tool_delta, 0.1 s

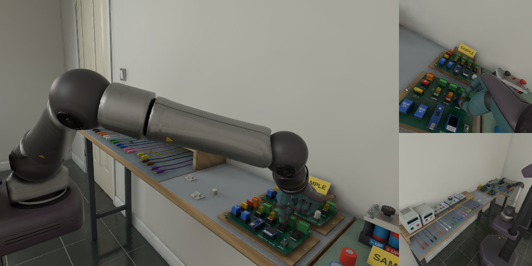R 226 324 514, -6 98 17, 81 -5 58, 0, tips 15 36 124, 16 56 126, 7 45 63, -10 42 56, -22 42 51. Base. Camera 375, 1 24 97, 100 -6 0

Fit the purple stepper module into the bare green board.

R499501501499499504500t502513496i502488495m500500500r500500500l501499501 B500500500
